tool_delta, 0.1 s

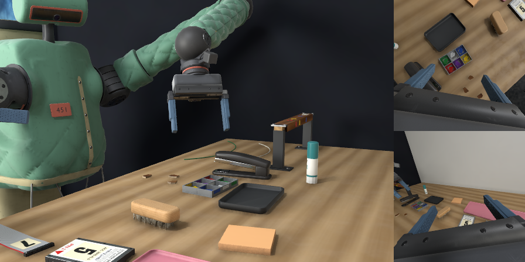R -274 57 571, 100 9 -2, 0 -17 -98, 110. L 8 123 927, 8 91 -41, -98 0 -19, 110. Camera 258, 0 14 99, 100 1 0

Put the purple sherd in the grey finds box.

R500500500500500500500 L497500497500500500500
